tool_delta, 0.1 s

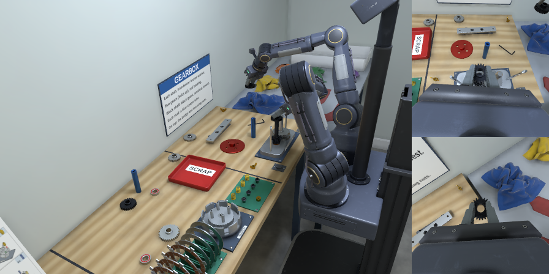R 178 672 1643, -28 83 48, 86 0 50, 25. L 252 683 1282, -57 67 48, 64 0 77, 24. Base. Camera 860, -4 52 86, 100 9 0

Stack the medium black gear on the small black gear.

R500500499500500500476 L499500500500500500476
